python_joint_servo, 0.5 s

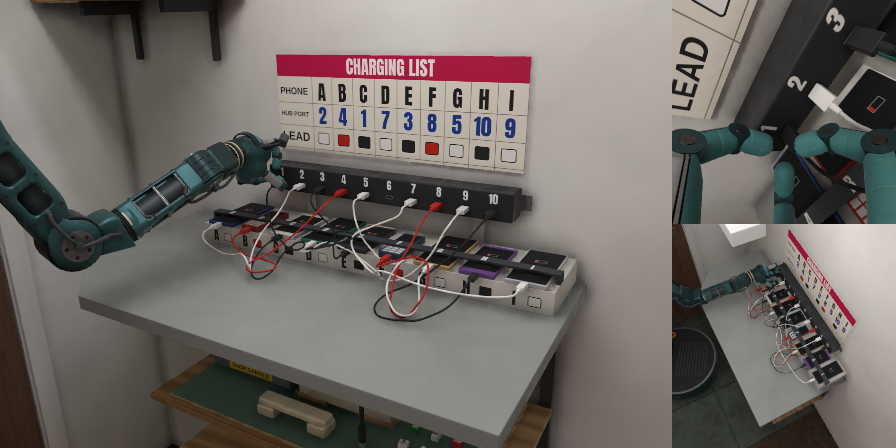R joints -11 21 91 53 -23 133, 681 198 151, 72 44 -54, -48 -25 -84, 23, tips 0 -20 137, 17 10 136, -17 10 137. Torso joints 672. Base. Camera 146 -1018 491, 46 82 -33, 87 -50 -3
arm.servo_j([-0.196, 0.361, 1.596, 0.933, -0.406, 2.325])
arm.gripper.move(0.023)
arm.move_thumb(0.000, -0.020, 0.137)
arm.move_index(0.017, 0.010, 0.136)
arm.move_middle(-0.017, 0.010, 0.137)
torso.move(0.672)
base.move(0.000, 0.000, 0.000)

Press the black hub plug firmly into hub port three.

arm.servo_j([-0.195, 0.286, 1.883, 0.749, -0.582, 2.561])
arm.gripper.move(0.050)
arm.move_thumb(0.000, -0.033, 0.138)
arm.move_index(0.029, 0.017, 0.138)
arm.move_middle(-0.028, 0.017, 0.138)
